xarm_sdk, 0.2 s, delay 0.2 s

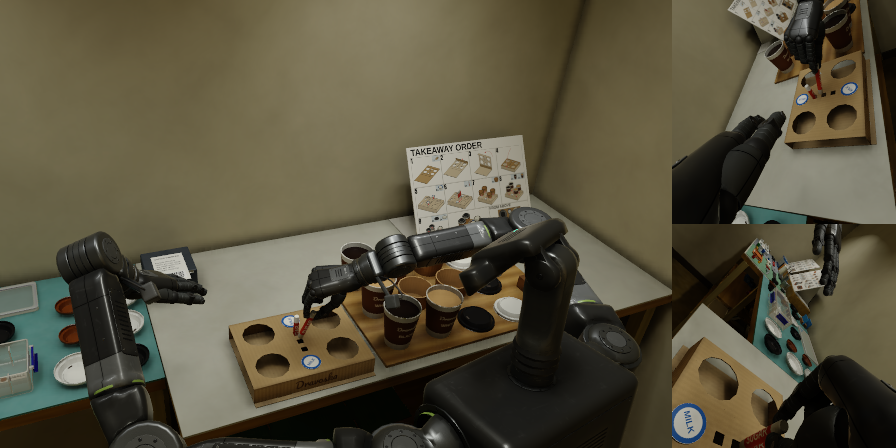R 501 84 128, 31 22 -93, 31 90 31, 1, tips 16 34 124, 16 55 126, 7 45 62, -10 43 56, -22 42 51. L 501 399 220, 0 0 -100, -43 90 0, 30, tips 56 -104 75, 26 -143 96, 4 -153 102, -18 -145 97, -40 -123 85. Base. Camera -311 611 933, 70 -49 -51, -54 -84 7
right.set_servo_cartesian([501.3, 84.4, 127.9, 161.4, 12.1, 157.1])
right.set_gripper_position(13)
right.move_thumb(15.6, 33.6, 123.8)
right.move_index(16.2, 54.7, 125.6)
right.move_middle(6.7, 45.4, 62.2)
right.move_ring(-10.2, 42.9, 56.0)
right.move_little(-22.0, 41.9, 50.8)
left.set_servo_cartesian([501.3, 398.8, 219.8, -179.9, -0.1, -154.5])
left.set_gripper_position(262)
left.move_thumb(55.7, -103.7, 74.9)
left.move_index(26.2, -143.2, 96.4)
left.move_middle(4.2, -153.5, 102.2)
left.move_ring(-17.7, -144.6, 97.5)
left.move_little(-40.4, -122.6, 84.9)
base.move(0.0, 0.0, 0.0)

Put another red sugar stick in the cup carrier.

right.set_servo_cartesian([498.5, 81.8, 120.6, 157.5, 11.6, 157.6])
right.set_gripper_position(0)
right.move_thumb(16.8, 49.5, 118.6)
right.move_index(19.1, 38.5, 118.9)
right.move_middle(6.7, 44.7, 63.1)
right.move_ring(-10.7, 42.5, 55.6)
right.move_little(-21.3, 41.1, 51.5)
left.set_servo_cartesian([501.3, 398.6, 219.9, -179.9, -0.1, -154.4])
left.set_gripper_position(259)
left.move_thumb(55.3, -104.0, 74.6)
left.move_index(26.0, -143.4, 96.2)
left.move_middle(4.0, -153.1, 102.4)
left.move_little(-40.5, -122.6, 84.8)
base.move(0.0, 0.1, 0.0)
